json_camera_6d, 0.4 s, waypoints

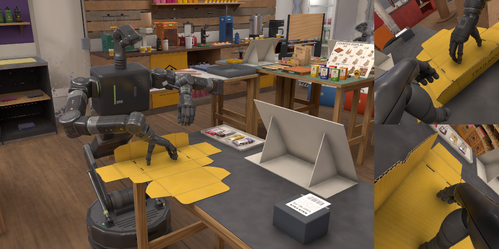R -114 153 1498, 5 95 32, 85 -21 49, 96, tips 16 -11 122, 21 104 125, 4 104 125, -13 105 122, -28 103 103. L -27 -12 1656, -15 98 11, -27 -15 95, 63, tips 15 -8 124, 21 -86 126, 4 -86 125, -12 -87 122, -27 -83 111. Base. Camera 643, -2 -95 -32
{"right": {"position": [-0.114, 0.153, 1.498], "rotation": [-0.529, -0.248, 0.812, 0.847, -0.212, 0.487], "gripper": 0.096, "thumb": [0.016, -0.011, 0.122], "index": [0.021, 0.104, 0.125], "middle": [0.004, 0.104, 0.125], "ring": [-0.013, 0.105, 0.122], "little": [-0.028, 0.103, 0.103]}, "left": {"position": [-0.027, -0.012, 1.656], "rotation": [-0.952, -0.109, -0.286, -0.269, -0.149, 0.952], "gripper": 0.063, "thumb": [0.015, -0.008, 0.124], "index": [0.021, -0.086, 0.126], "middle": [0.004, -0.086, 0.125], "ring": [-0.012, -0.087, 0.122], "little": [-0.027, -0.083, 0.111]}, "base": [0.000, 0.000, 0.000]}

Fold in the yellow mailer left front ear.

{"right": {"position": [-0.118, 0.169, 1.506], "rotation": [-0.533, -0.266, 0.804, 0.846, -0.187, 0.499], "gripper": 0.086, "thumb": [0.017, -0.007, 0.123], "index": [0.021, 0.105, 0.124], "middle": [0.005, 0.099, 0.127], "ring": [-0.013, 0.105, 0.122], "little": [-0.028, 0.103, 0.103]}, "left": {"position": [-0.022, -0.009, 1.687], "rotation": [-0.916, -0.273, -0.294, -0.264, -0.142, 0.954], "gripper": 0.048, "thumb": [0.015, -0.016, 0.124], "index": [0.021, -0.082, 0.126], "middle": [0.004, -0.082, 0.125], "ring": [-0.012, -0.083, 0.122], "little": [-0.028, -0.085, 0.110]}, "base": [0.000, 0.000, 0.000]}
